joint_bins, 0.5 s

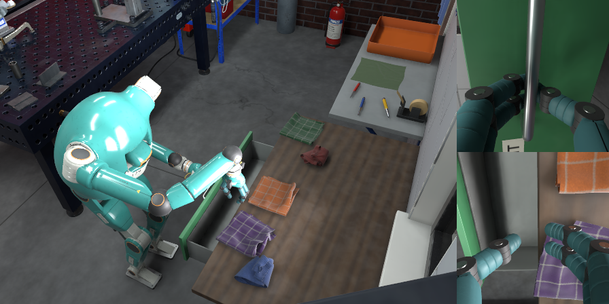R joints 100 24 -52 71 69 -104 62, 562 17 856, 1 0 -100, 100 0 1, 26, tips 0 -22 146, 12 21 147, -12 21 147. L joints -15 -2 -8 116 -15 2 11, 381 205 676, 98 -4 -19, -19 -1 -98, 0, tips 0 3 142, 12 -2 144, -12 -2 144. Torso joints 396. Base. Camera 1000 -872 2078, -32 64 -70, 91 42 -4

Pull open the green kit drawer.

128 128 128 128 128 128 128 53 128 128 128 128 128 128 128 128 128 110 128 124 132 128 141 127 0 128 126 127 128 128 128 128 128 128 128 128 128 128
